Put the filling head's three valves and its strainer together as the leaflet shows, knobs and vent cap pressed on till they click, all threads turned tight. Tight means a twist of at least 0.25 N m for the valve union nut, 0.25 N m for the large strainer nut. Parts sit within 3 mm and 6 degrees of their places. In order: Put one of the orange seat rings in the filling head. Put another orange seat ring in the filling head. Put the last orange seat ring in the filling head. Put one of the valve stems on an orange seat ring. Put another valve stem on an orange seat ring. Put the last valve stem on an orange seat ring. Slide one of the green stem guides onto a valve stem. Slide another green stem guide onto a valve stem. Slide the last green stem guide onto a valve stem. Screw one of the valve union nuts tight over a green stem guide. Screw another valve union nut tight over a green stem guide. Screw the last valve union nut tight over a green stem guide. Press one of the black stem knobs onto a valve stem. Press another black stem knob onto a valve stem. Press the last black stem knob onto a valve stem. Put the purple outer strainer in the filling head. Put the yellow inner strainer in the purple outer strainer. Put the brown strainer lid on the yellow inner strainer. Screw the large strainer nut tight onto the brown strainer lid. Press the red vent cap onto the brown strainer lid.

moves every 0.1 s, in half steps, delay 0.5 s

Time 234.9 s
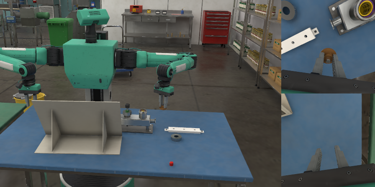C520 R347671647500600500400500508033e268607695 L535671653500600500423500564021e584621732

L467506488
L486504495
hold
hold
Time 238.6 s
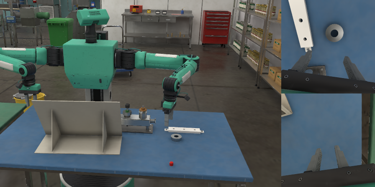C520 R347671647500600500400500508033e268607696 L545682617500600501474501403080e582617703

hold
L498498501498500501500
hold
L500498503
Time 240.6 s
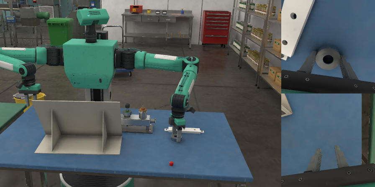C520 R347671647500600500400500508033e268607696 L554701612500600500525500403058e580619698

L450412534
L440414540
L433416545
L433420545502500499500
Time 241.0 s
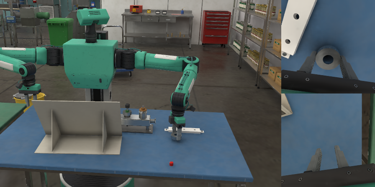C520 R347671647500600500400500508033e268607696 L554697612500600500525500403058e581619698

L433420545
L432420543
L431422544
L429422546
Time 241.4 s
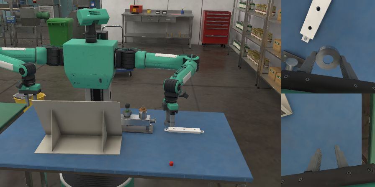C520 R347671648500600500400500508033e268607696 L543680619500600500525500403058e582617703

L427430547e491480476
L424446549e491476472
L432468546500498500500
L449492535
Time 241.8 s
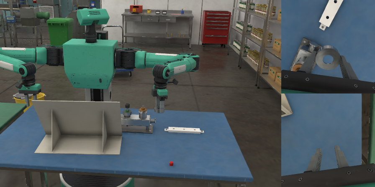C520 R347671647500600500400500508033e268607696 L529664627500600500525500403058e582616704

L469504522
hold
hold
hold
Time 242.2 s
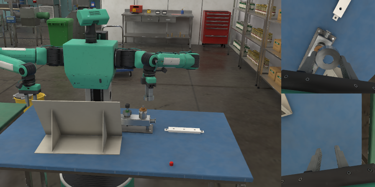C520 R347672647500600500400500508033e268607696 L513651636500600500525500403058e581612700

L497520502
L497542502
L500554503
L500554503
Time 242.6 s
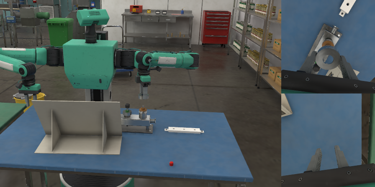C520 R347671647500600500400500508033e268608696 L508651640500600500526500403058e580611697

L500554503
L498550501
L498538501
L498526501
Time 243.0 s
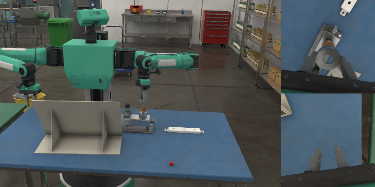C520 R347671647500600500400500508033e268608696 L508658640500600500526500403058e580612697

hold
L500502503500506500500
L498500501500534500500
L498500501500568500500
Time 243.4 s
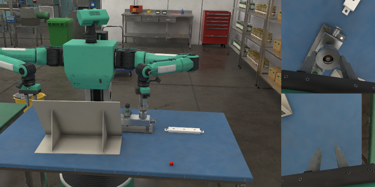C520 R347671647500600500400500508033e268608696 L508669640500600500526500403058e581615698

L498500501500596500500
L500500503500612500500e500498500
L498500501500618500500
L498500501500620500500
